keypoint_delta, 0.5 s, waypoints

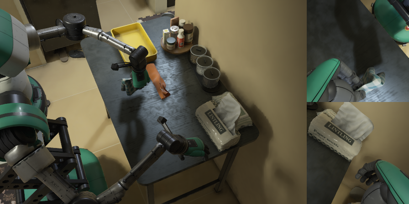R 124 1005 522, 1 100 -1, 93 -1 37, 56, tips 15 12 124, 21 82 126, 4 82 125, -13 82 122, -28 85 109. L -115 993 908, -27 68 68, -26 -73 63, 0, tips 14 -35 125, 21 -50 126, 4 -51 126, -12 -47 122, -28 -49 109. Base. Camera 1127, -2 79 61, 100 2 0

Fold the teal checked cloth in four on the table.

R500500500504500501496500498t500500500i500499500l500500500 L516542457496481514492477522t502481493i499510495m500506497r500500500l500500500 B500500500
